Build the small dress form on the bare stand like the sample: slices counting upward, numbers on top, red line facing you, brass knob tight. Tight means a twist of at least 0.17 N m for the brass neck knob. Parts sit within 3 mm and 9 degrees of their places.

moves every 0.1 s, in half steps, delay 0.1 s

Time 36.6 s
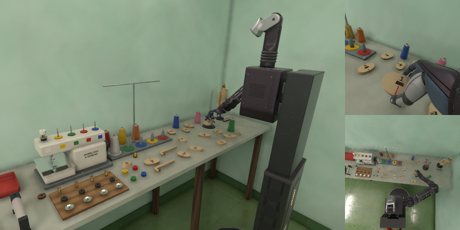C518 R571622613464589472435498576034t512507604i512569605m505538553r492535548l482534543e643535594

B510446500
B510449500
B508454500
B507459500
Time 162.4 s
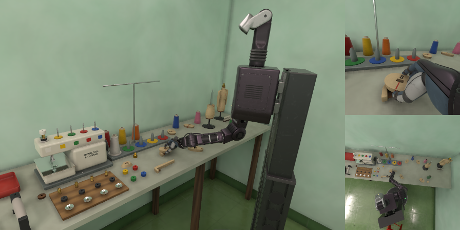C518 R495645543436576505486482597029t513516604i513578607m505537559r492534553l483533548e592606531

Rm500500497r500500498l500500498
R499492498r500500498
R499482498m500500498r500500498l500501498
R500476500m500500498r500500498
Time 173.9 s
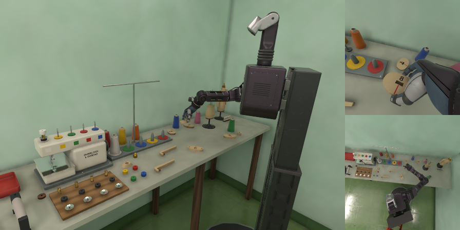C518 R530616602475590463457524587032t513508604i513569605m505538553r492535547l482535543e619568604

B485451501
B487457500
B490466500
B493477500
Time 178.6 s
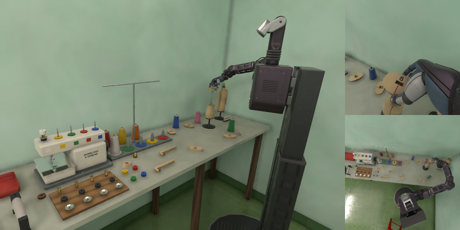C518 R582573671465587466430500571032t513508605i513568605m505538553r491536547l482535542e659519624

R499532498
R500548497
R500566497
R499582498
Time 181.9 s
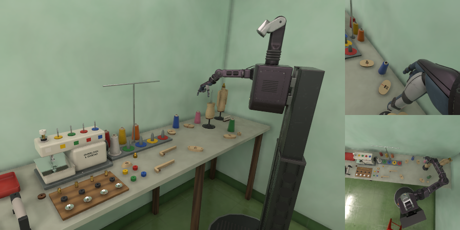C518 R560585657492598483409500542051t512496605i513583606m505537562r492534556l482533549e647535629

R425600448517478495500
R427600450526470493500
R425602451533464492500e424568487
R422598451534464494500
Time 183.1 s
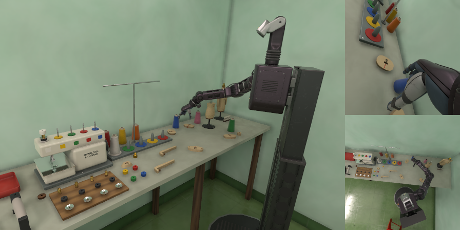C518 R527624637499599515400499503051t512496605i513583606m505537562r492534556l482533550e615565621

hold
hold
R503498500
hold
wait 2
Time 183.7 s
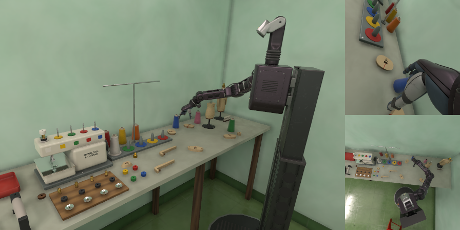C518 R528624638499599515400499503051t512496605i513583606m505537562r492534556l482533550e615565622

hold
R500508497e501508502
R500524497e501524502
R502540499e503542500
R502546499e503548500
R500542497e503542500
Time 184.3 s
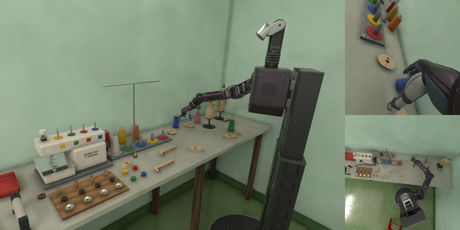C518 R528629638499599515400499503051t512496605i513583606m505537562r492534556l482533550e615569622

R500526497e500528500
hold
hold
hold
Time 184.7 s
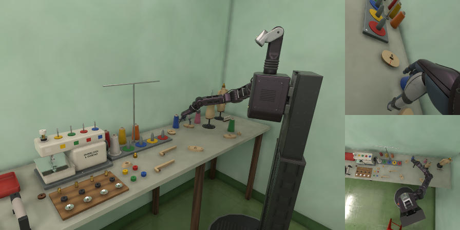C518 R528635638499599515400499503051t512496605i513583606m505537562r492534556l482533550e615575622

R466502474513486502500
R431504449525472502500
R404506427534462505500
R400508426535460506500
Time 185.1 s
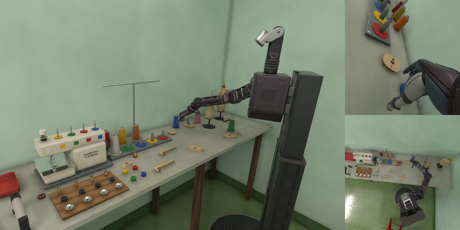C518 R519636632496597525400498491051t512496605i513583606m505537562r492534556l482533550e606578618

R423520443528468505500
R451526469518480505500
R478520487508492503500
hold
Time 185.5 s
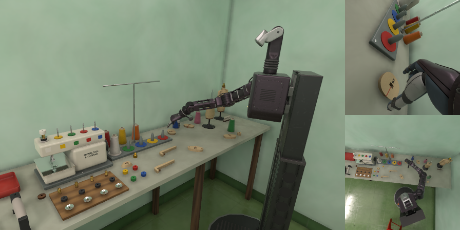C518 R505639623487591539404498472051t512496605i513583605m505537562r492534556l482533550e597581612

hold
R502498499
hold
R500510503
R498530510500498500500
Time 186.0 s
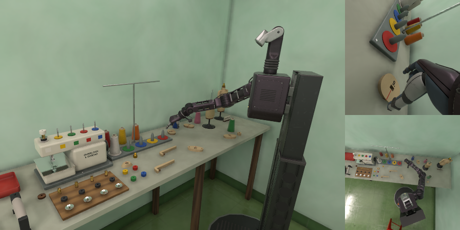C518 R504640623486591540404498472051t512496605i513583606m505537562r492534556l482533550e596582611

R496542514
R496544514
R498532510
R500516503
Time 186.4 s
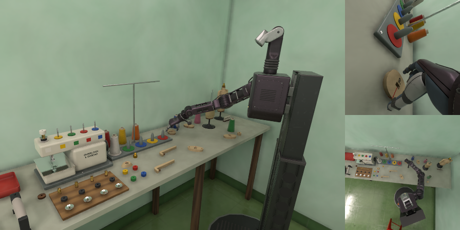C518 R504647626486591540404498471051t512496605i513583606m505537562r492534556l482533550e593583608

R502502499501500502500
hold
hold
R500498497499500498500t500504500i500496500
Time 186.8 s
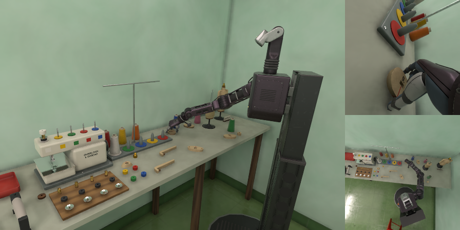C518 R504650626485590540404498471051t512496605i513583606m505537562r492534556l482533550e592584607

R500498497497500500500
R500498497497500500500t500504500i500496500
R502498499496500498500t500503500i500496500
Rt500504500i500496500
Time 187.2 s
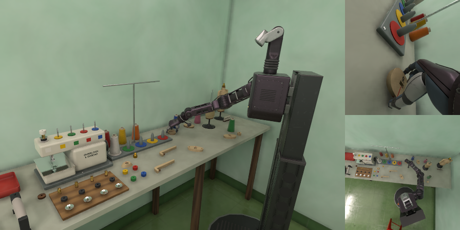C518 R504650626486591539404497471045t512500605i513578606m505537562r492534556l482533550e592584607

R500498497497500500500i500496500
R500498497497500500500t500503500i500496500
R500498497496500498500t500503500i500496500
R502498499t500503500i500496500
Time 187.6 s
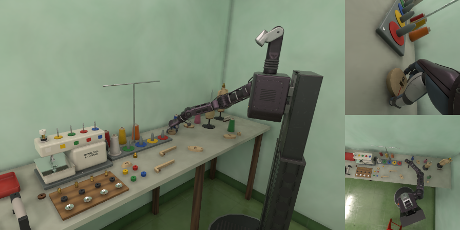C518 R504650626487592536404498471038t512504605i513573606m505537562r492534556l482533550e591583607

R500498500497500500500t500499500i500500499
Rt500505500i500494500m500500499r500500499
Rt501512500i501488500m500500497r500500497l500500498
Rt501515499i501486499
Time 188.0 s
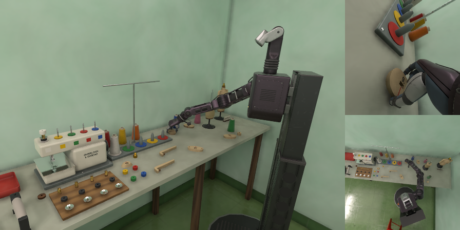C518 R503650626487593534404497471038t512504605i513572605m505537562r492534555l482533550e590583607

Ri501487499m500500497
Rt501517499i501485499m500500497r500500498l501500498
R506484498t501516499r500500498
R514458495502502499500i501485498m500500497r500500498l500500498
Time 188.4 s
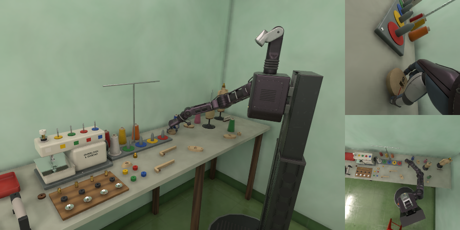C518 R503649626487593534404497471035t512506605i513571606m505537558r492534552l483533547e590583607

R534444494503508500500
R560448490506514500500i501484498m500500498r500500498l500500498
R579458487507518502500m500500498r500500498
R582462484507520502500
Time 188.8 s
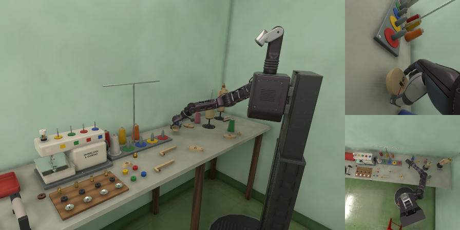C518 R512640625489592538403498477035t513506605i513570605m505537555r492534550l482533545e601581614

R563470487504516502500
R533484492503508500500m500501499r500501499l500501499
hold
hold
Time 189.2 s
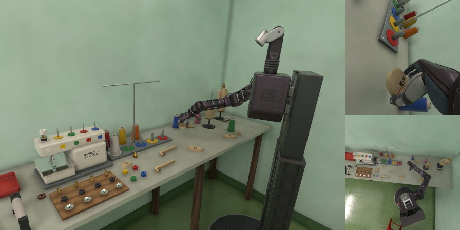C518 R523635624492591541401498485036t513506605i513570605m505538553r492534549l482534544e613581618

hold
R500498497t500516499r499501499l500501499
hold
hold
R500498497
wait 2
R500494497e500490503
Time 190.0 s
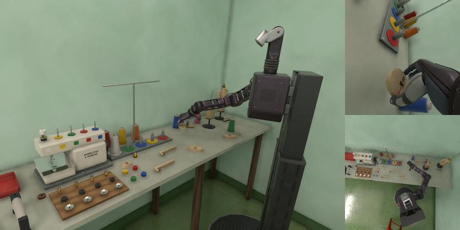C518 R522635624492591541401498485036t512506605i513570605m505538553r491535547l482535543e613581618

R500480497e500476503
R500464497e500462503
R500456497e501456502
R500454497e501456502
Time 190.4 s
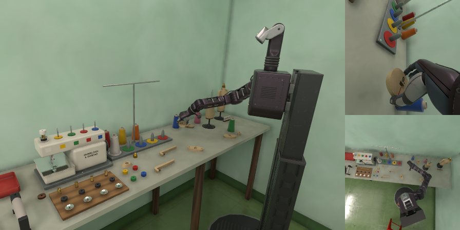C518 R522629624492591541401498485036t512506605i513570605m505538553r491535547l482535543e613575618

R502464499e502464499
Re502480499
hold
hold
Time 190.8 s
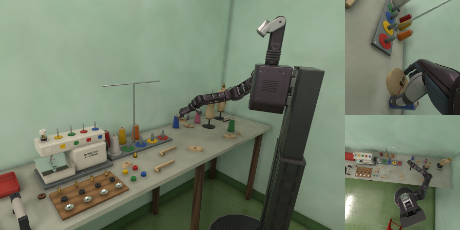C518 R522625624492591541401498485036t512506605i513570605m505538553r491535547l482535543e613570618

hold
hold
R536514495498508501500
R574532493497516500500
R605548493494524500500
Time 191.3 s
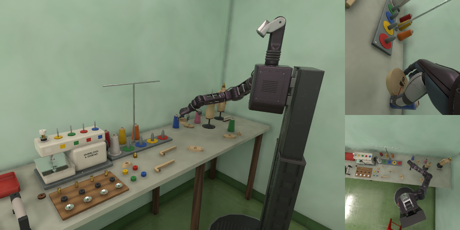C518 R526627623493591541401498489036t512506605i513570605m505538553r491535547l482535543e619572619

R618554492494528500500
R618560492494528500500
R608560493494524500500
R578558495497518500500
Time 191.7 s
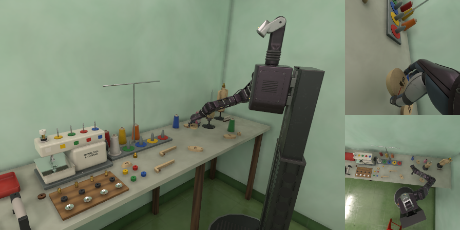C518 R547637623500592538400498505036t512506605i513570605m505538553r491535547l482535543e632573618

R547554496498510501500
R519544494500504500500
R506530498
R499514498
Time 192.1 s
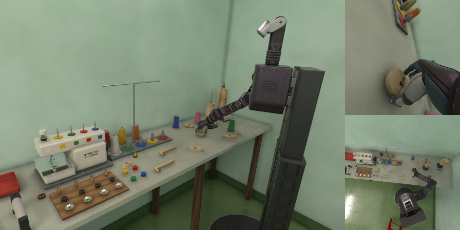C518 R558648622502593537401497513036t512506605i513570605m505538553r491535547l482535543e639577614

hold
hold
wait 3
R498500501
hold
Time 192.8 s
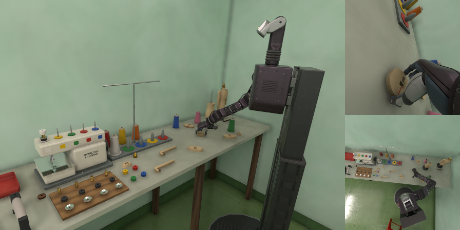C518 R558649622503593537401498513036t512506605i513570605m505538553r491535547l482535543e639578614

hold
hold
Rt500508500i500492500
R500500497502502499500t501500500i500499500
R500500497504502499500t500498500i500502500
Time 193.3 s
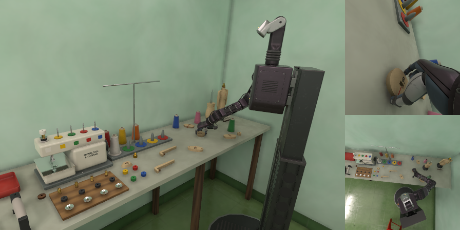C518 R558650622503593537401498513037t512505605i512571605m505538553r491535547l482535543e639578614

R499496496503500500500t500496500i500504500
R499480496491498502500t499490500i500511500m500499502r500500501l500500501
R500464494479498503500t500490500i500511500m500499505r500499504l500498504
R501462504466498503500t500496500i500506500m500499506r500499503l500499503
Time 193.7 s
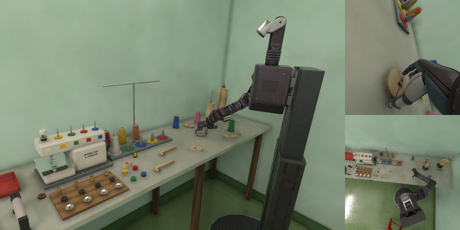C518 R558647622502594534401497513049t512497605i512580606m505537554r491535548l482535543e639577614

R503472513459498504500m500499506r500499505l501499505
R503480519457498506500m500500504
R503484516460500506500r500500504l501499503
R502486514467500505500m500500501r500500502
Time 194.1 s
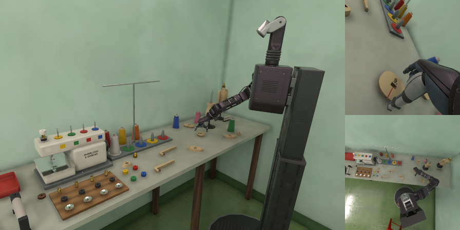C518 R559642623499600508401498513051t512496605i512583606m505537561r491534553l482533548e640567621

R502490511471500504500m500500501l500500501
R502492509476498503500r500500501
R501494507481500503500e483470515
R501494504486500502500
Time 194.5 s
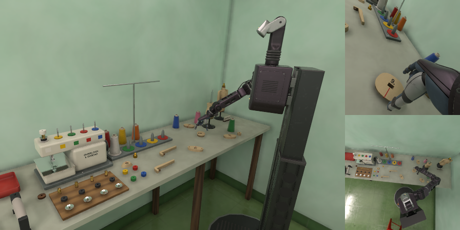C518 R559640626496599488401498512051t512496605i512583606m505537562r491534555l482533550e637558625

R502494506486500502500
R502496506484500500500
R501494507480500502500
R501492507473498503500e501520492
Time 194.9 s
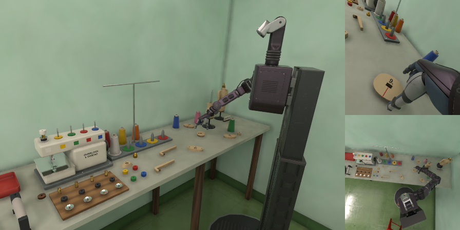C518 R559640627495598479401498513051t512496605i512583606m505537562r491534556l482533550e636557626

R501492510466498506500e498528489
R500502503468498506500
R499512496476498506500
R499512493486500502500
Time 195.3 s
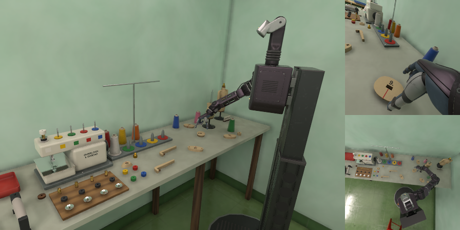C518 R560639628493591459401497512051t512496605i512583606m505537562r491534556l482533550e636562624

hold
hold
hold
hold
R499518487500504500500
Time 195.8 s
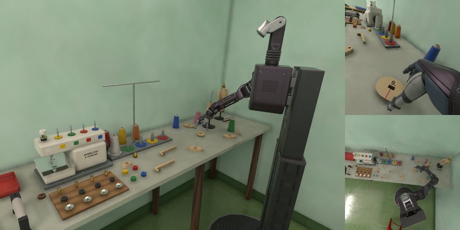C518 R559641628492589455401497512051t512496605i512583606m505537562r491534556l482533550e635565623

R499538477500506500500
R497546473
R496538477502502499500
R495522486
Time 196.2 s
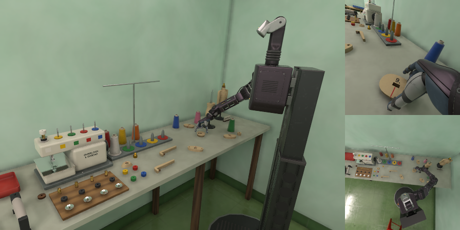C518 R559647624491589455401498515051t512496605i512583606m505537562r491534556l482533550e634568621

hold
hold
hold
R502498499498500501500t500503500i500496500
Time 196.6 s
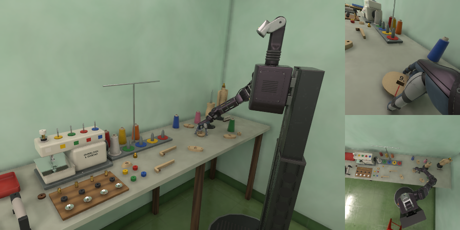C518 R559650623491589456401498515051t512496605i512583606m505537562r491534556l482533550e633570620

hold
R500500497497500500500t500503500i500497500
R499500498497500500500t500503500i500497500
R499500498496500501500i500497500
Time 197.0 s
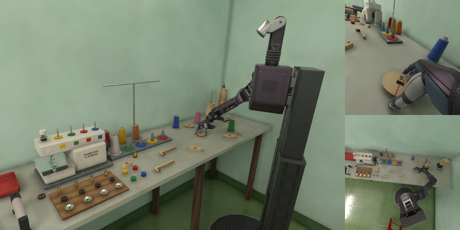C518 R559649623491588454401498515045t512500605i512578606m505537562r491534556l482533550e633571619

R500500500496500501500t500502500i500497500
Rt500502500i500497500
R500498497497500500500t500502500i500497500
R500498497497500500500t500502500i500497500
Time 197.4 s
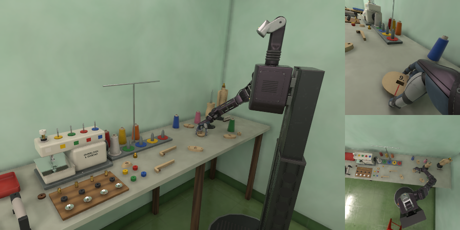C518 R559650623490587452401498515041t513502605i513575606m505537562r491534556l482533550e633572619

R499498498496500501500t500497500i500497500
Ri500497500
Ri500497500
Rt500498500i500496500
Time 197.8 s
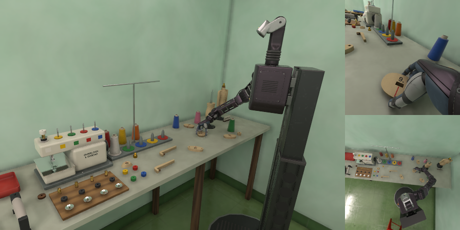C518 R559649623490586450401498516042t513500605i513571606m505537562r491534556l482533550e632572619

Rt500498500
Ri500496500
Rt500498500i500495500
hold
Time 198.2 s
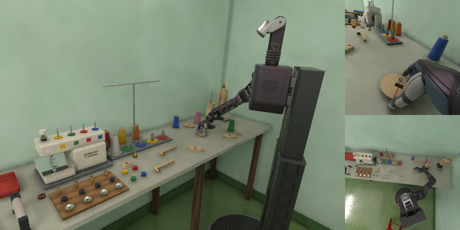C518 R559649623490586450401498515042t512497605i513568606m505537562r491534556l482533550e632572619

Rt500505501
Rt500513502i501492499m500500498r500500498l500500498
Rt500518501i501487497m500500497l501500498
Rr500500497
Rt501515500i502485497m500500497l501500498
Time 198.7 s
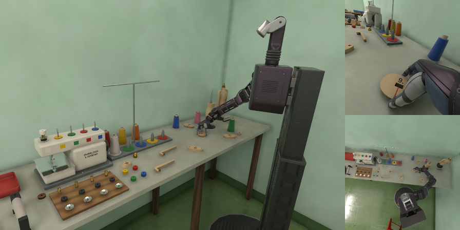C518 R559649623490586450401498515039t512500605i512566605m505537560r491534554l482533548e632572619

R500500497i502485497r500500498
Rm500500497r500500498l500500498
hold
Ri501485498m500500497r500500498l500500498
hold
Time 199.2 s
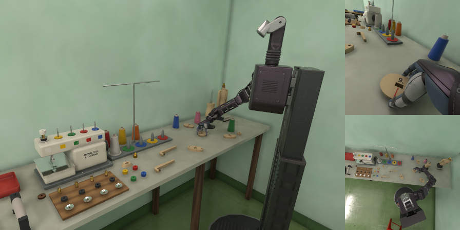C518 R559650623490586450401498515038t513500605i513565605m505537556r492534551l482533546e632572619

Rm500500498r500501498l500501498
hold
hold
R500468503500502500500m500501499r500501498l500501499
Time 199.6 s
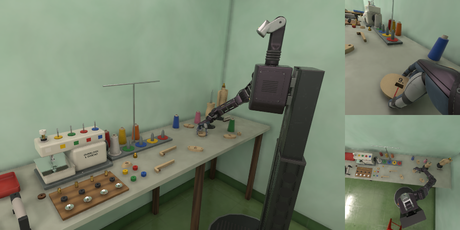C518 R559650623490586450401498515038t513500605i512565605m505537554r492534549l482534544e632572619

R497434508500504500500
R494404524500512500500
R491390535500518500500
R487384549501524502500e525416531
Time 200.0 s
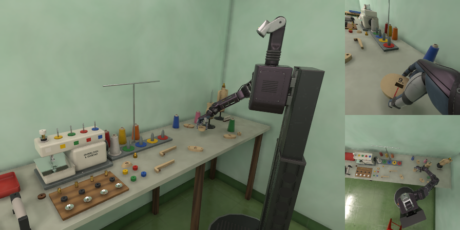C518 R558633627486586451403498523039t513500605i512565605m505538553r492535547l482535543e638560624

R486386557501526502500
R486388563500528500500
R487390564500526500500
R490390562500526500500
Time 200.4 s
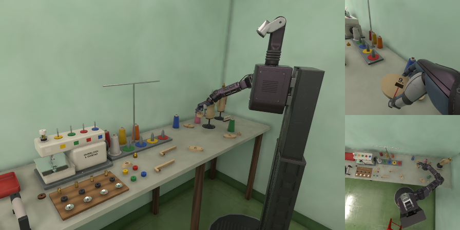C518 R555613638479587455408497538039t513500605i512565605m505538553r492535547l482535543e641549628

R495388561501524502500
R503388561501524502500
R516392561501522502500
R534396560500522500500
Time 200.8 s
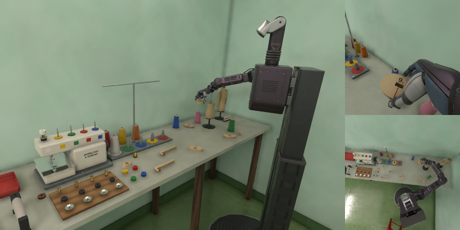C518 R555591651471587460415496553039t513500605i512565605m505538553r492535547l482535543e645539629

R554402559500522500500t499514500r500501500
R572410554501522502500
R582420551501520502500t499515500i502483497
R586434549500518500500
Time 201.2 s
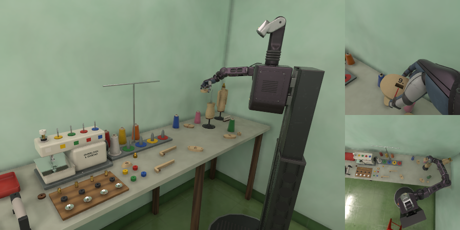C518 R566572664464587465424495565038t512500605i512564605m505538553r492536547l482535543e653529627

R581452543500516500500t501516500i502485497
R559486531502512499500
R533512516
R511518506500502500500
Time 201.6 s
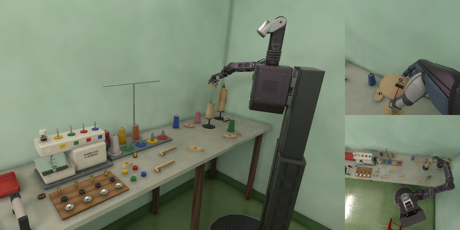C518 R581566672461587469431495573038t511500604i513564605m505538553r492536547l482535543e662522623

hold
R499500498t502517500i502485497
hold
hold
